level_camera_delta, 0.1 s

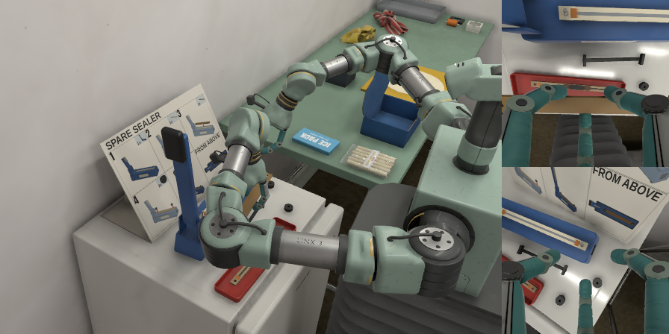R 68 807 1196, -45 89 -11, 46 34 82, 60, tips 0 -45 147, 39 23 146, -20 12 147. L 41 806 940, 5 99 9, -10 -9 99, 46, tips 0 36 146, 31 -17 147, -19 -11 150. Base. Camera 968, 4 59 80, 100 -6 0

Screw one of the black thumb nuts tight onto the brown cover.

R526500529498489521499t500499500i500500500m500500500 L486519569492500505485t500498500i496499499m508505497 B500500500
